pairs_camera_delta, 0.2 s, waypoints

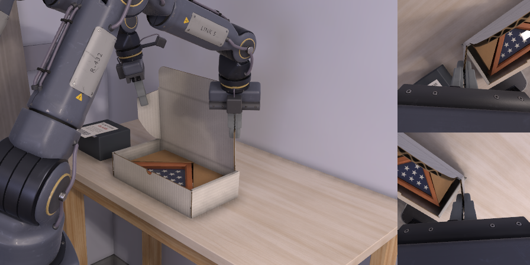R 83 -2 1194, 4 82 57, 99 2 -10, 2. L -150 -87 1413, 22 89 40, 9 39 -92, 2. Base. Camera 598, 2 -94 -35

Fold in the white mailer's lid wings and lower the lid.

R: position x=-8 y=+1 z=+1 rotation rx=+0.7 ry=+8.3 rz=+3.4 grip=-2 | L: position x=+0 y=+3 z=-6 rotation rx=-0.1 ry=-8.7 rz=-3.8 grip=-2 | base forward=+0 left=+0 turn_left=+0.0
